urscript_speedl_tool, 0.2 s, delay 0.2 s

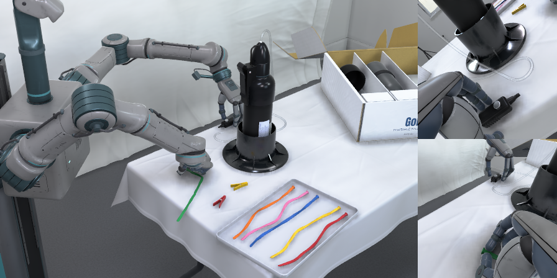R -65 1010 1469, -40 88 27, 62 4 78, 0, tips 18 37 104, 20 56 103, 7 32 70, -8 28 65, -16 31 57. L 77 992 1748, -3 100 -3, -69 0 73, 44, tips 15 -18 122, 21 -77 123, 4 -77 123, -12 -78 120, -27 -80 107. Camera 1007, 0 52 85, 100 -1 0

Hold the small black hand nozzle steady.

speedl(in_tool([0.000, 0.000, 0.000, 0.00, 0.00, 0.00]), a=5) # right
rq_move(255) # right
set_thumb([0.000, -0.005, 0.003]) # right
set_index([0.000, 0.000, 0.000]) # right
set_middle([0.000, 0.005, 0.019]) # right
set_ring([-0.004, 0.005, 0.014]) # right
set_little([-0.003, 0.002, 0.011]) # right
speedl(in_tool([-0.004, -0.002, -0.006, 0.00, 0.00, 0.00]), a=5) # left
rq_move(163) # left
set_thumb([0.000, -0.007, 0.000]) # left
set_index([0.000, 0.006, 0.000]) # left
set_middle([0.000, 0.010, 0.000]) # left
set_ring([0.000, 0.013, 0.000]) # left
set_little([0.000, 0.011, -0.001]) # left
